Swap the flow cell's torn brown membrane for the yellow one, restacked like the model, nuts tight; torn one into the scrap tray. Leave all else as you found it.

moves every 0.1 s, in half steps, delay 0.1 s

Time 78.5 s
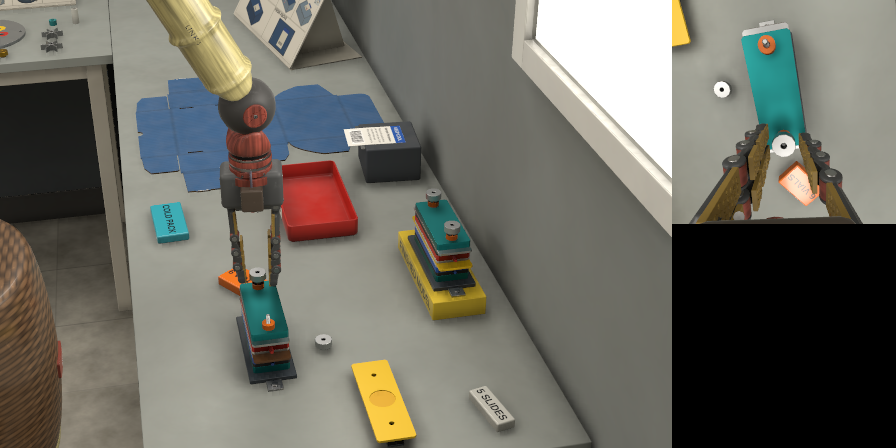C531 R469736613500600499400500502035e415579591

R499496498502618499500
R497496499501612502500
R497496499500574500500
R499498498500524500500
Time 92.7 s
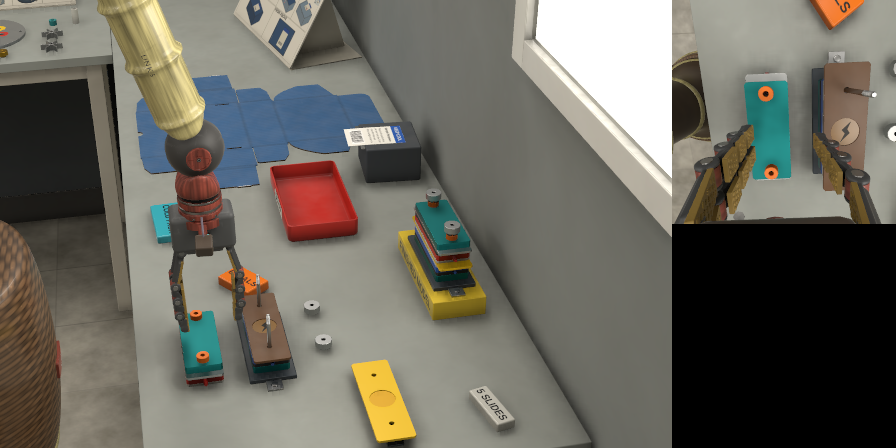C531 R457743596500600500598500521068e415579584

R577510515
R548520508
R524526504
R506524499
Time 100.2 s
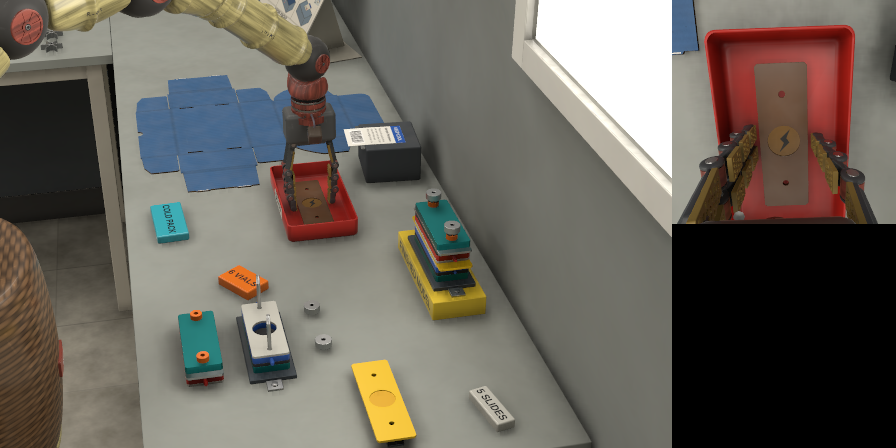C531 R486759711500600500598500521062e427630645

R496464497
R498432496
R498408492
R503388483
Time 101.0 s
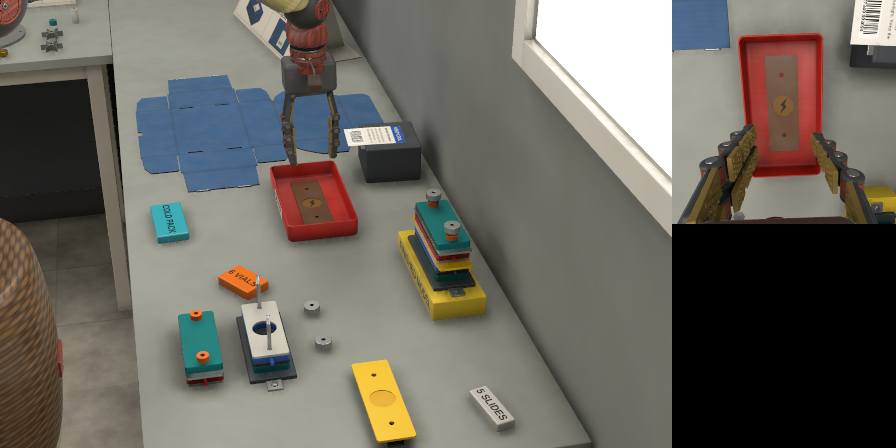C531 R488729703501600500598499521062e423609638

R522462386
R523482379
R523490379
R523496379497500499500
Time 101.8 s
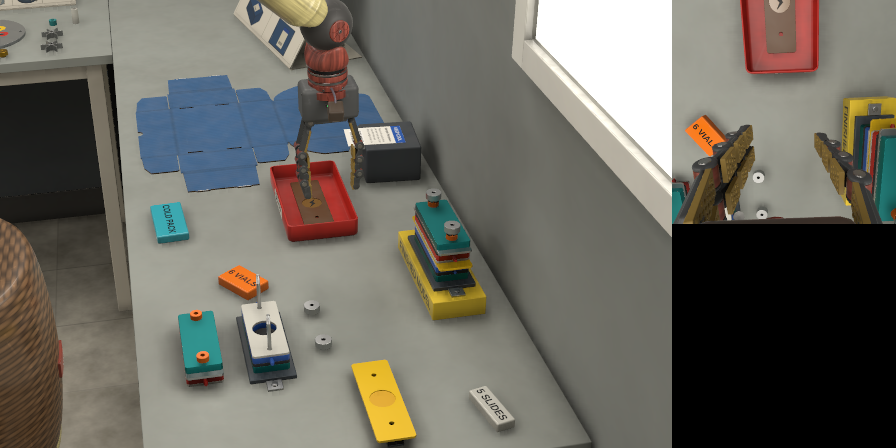C531 R497723657500600501598500521070e425590613

R525498378
R523498379
R521496380
R523494379
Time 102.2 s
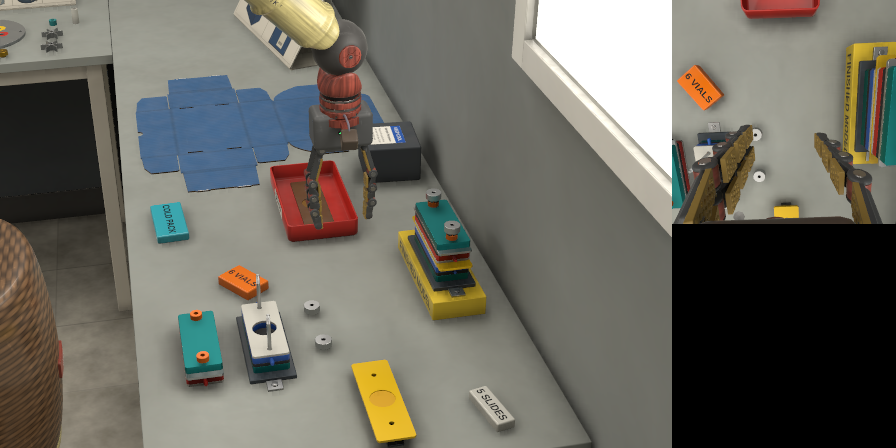C531 R503723630500600501598500521070e427586598

R523496379
R523498379497498499500
R524498381
R523496379
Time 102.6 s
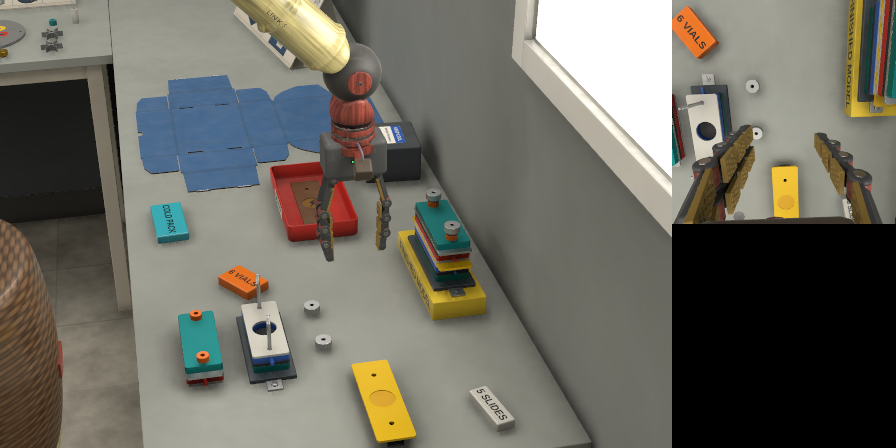C531 R507723609500600501598500522070e429585589

R523496379
R523500379
R524508381
R522524386
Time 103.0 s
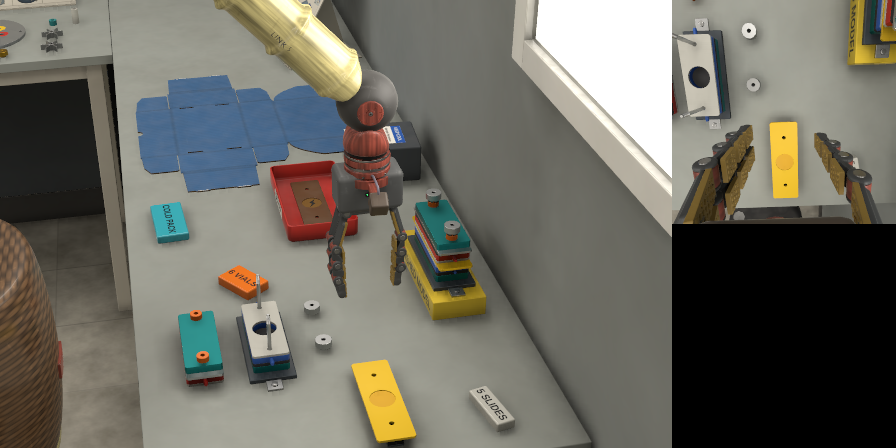C531 R512723585500600501598500522070e431585577

R522542395
R515562418
R510572445
R503570472
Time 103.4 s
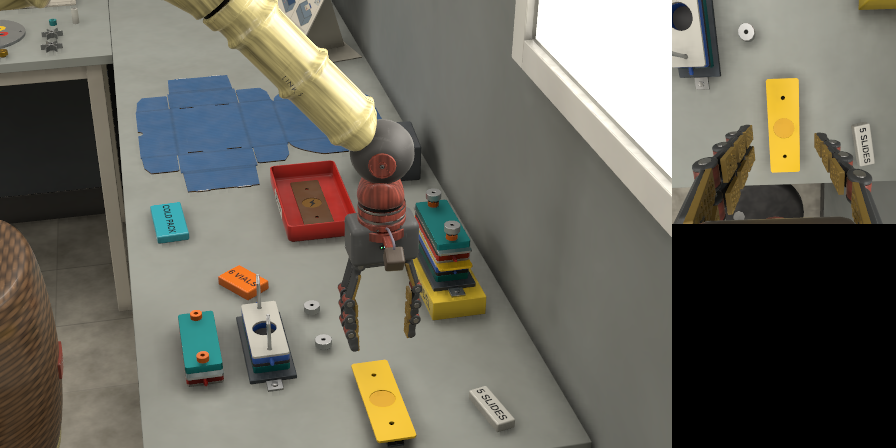C531 R516733565499600501598500522070e437591567

R500556491
R498536501
R499518503
R498506501
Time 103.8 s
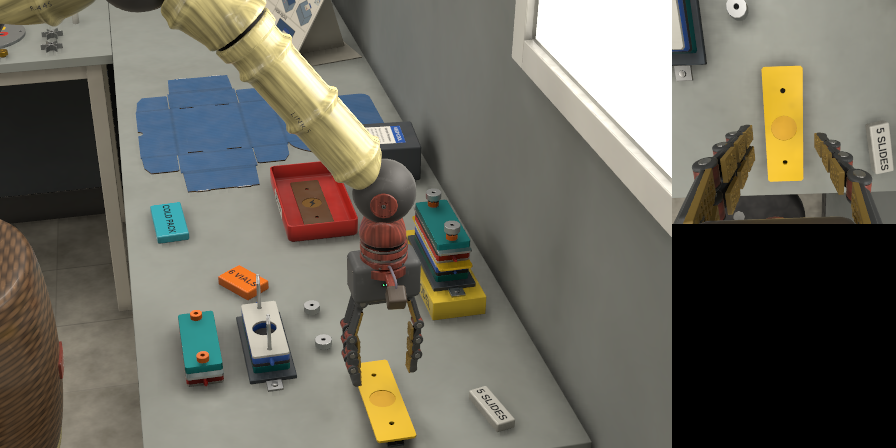C531 R517744563500600500598500522070e442598565

R498502501
hold
R498498501500498500500
hold
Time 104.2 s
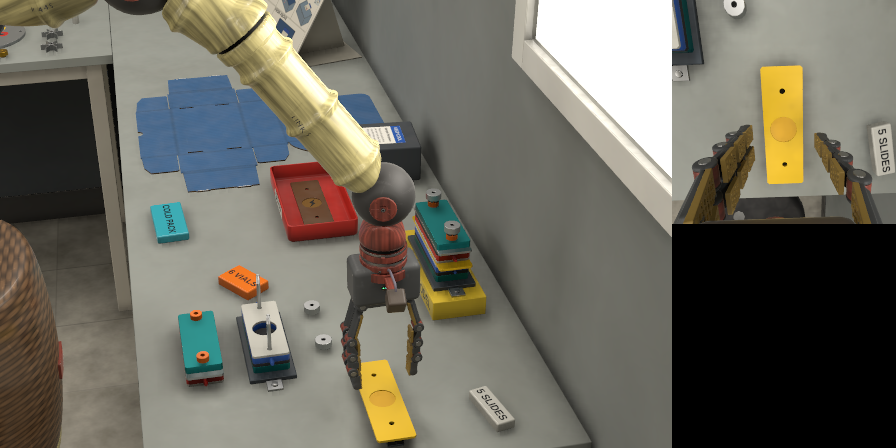C531 R517745563500600500598500522070e443599565

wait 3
R496496502
R497498504
hold
hold
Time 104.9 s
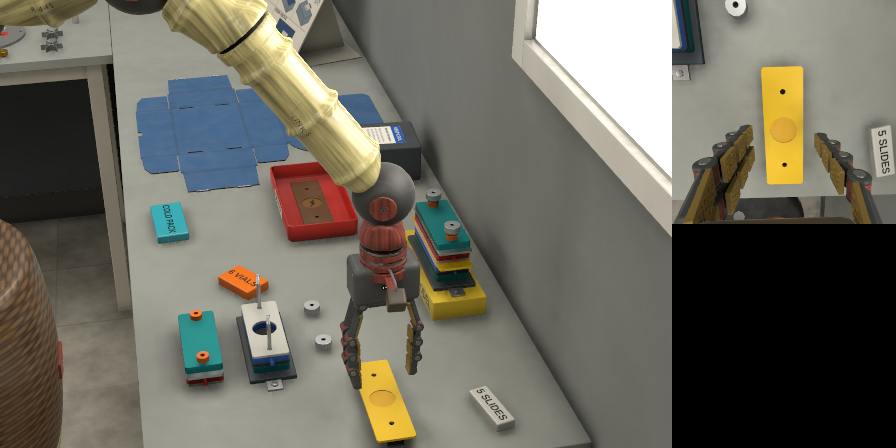C531 R517745564500600500597500523070e443599565

hold
R497510499500502500500
R497524499
R496540500500502500500
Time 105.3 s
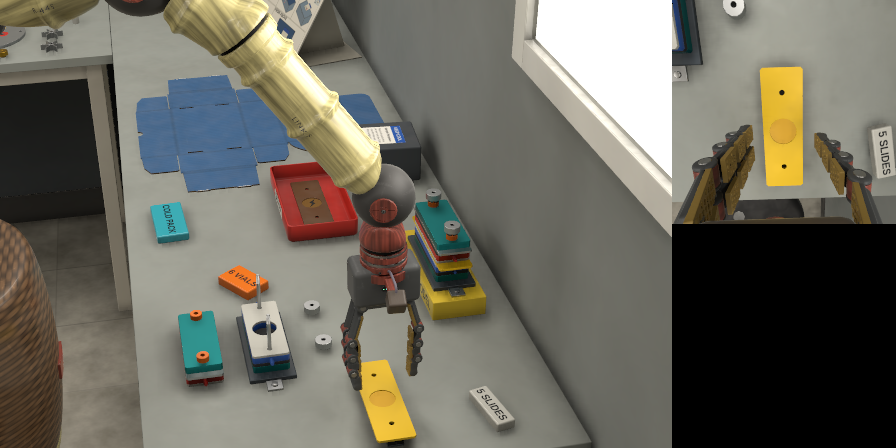C531 R517747564500600500598500522070e443600565

R497544499
R497536499
R499518498499500498481
R498506501
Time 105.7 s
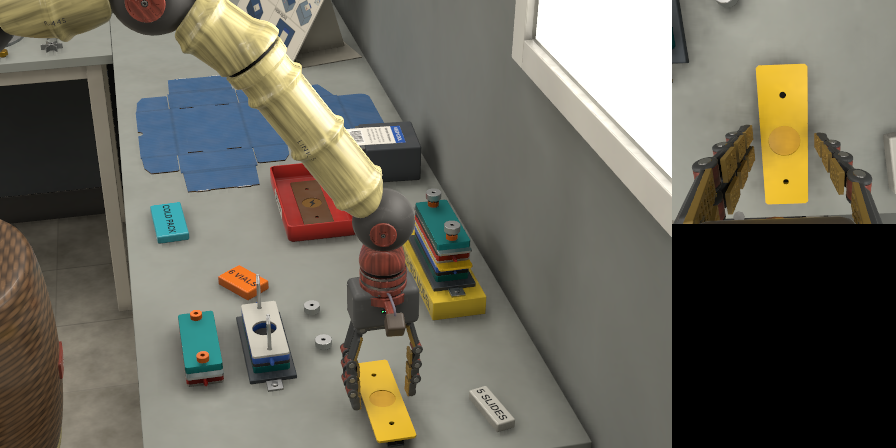C531 R517755563500600500598500522070e447606565

hold
R498498501
hold
hold
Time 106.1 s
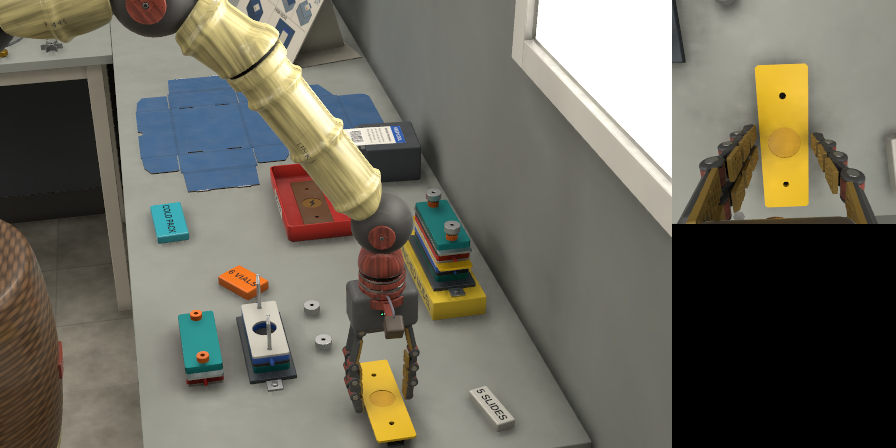C531 R516756564500600500598500521059e447606565

hold
hold
hold
R497486499
R497474499
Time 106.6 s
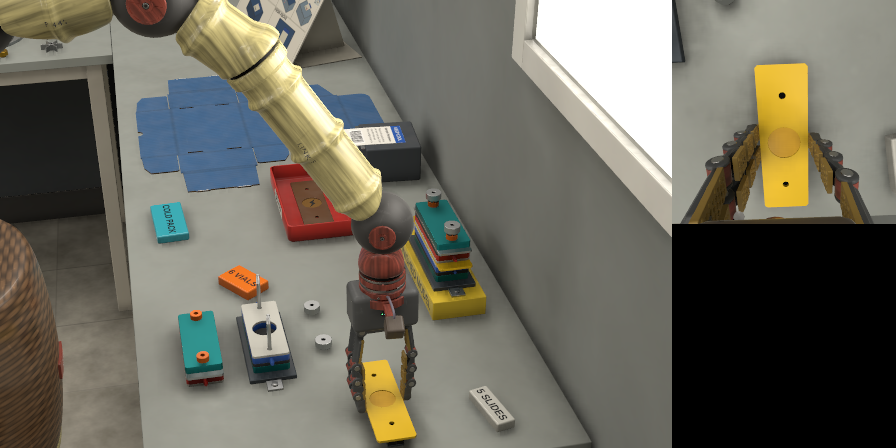C531 R516756563500600500598500521055e447606565

R498448501
R495428503
R489402510
R475394518501500502500
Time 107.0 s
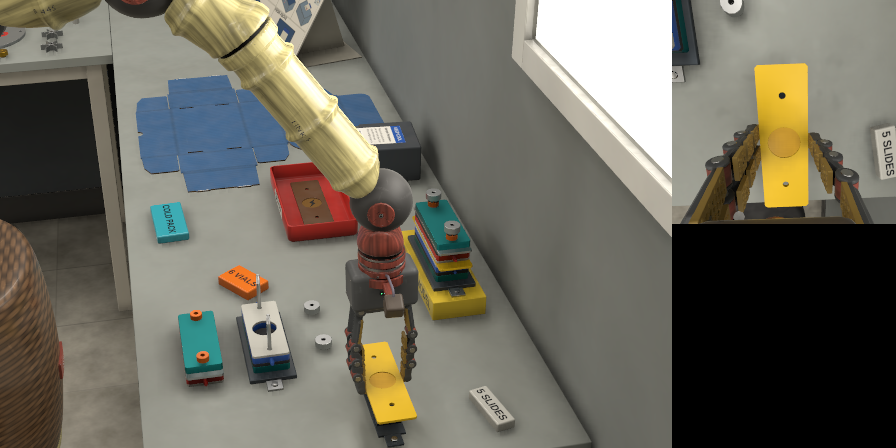C531 R516745564501600500598499521055e443600565

R460396532
R442410545
R426434559
R414454567
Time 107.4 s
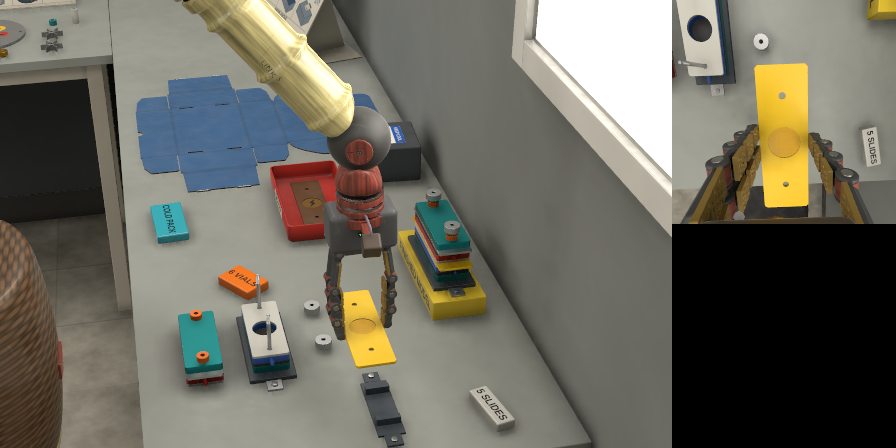C531 R508726570501600500598499521055e432585568

R407478574
R407490574
R405502575
R408508572
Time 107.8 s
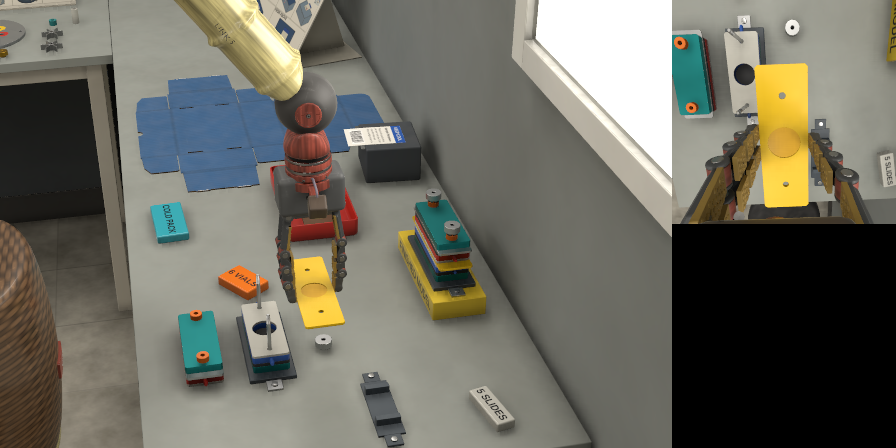C531 R490722585501600499598499521055e419576575

R413518565
R426528554
R449536537
R471536522
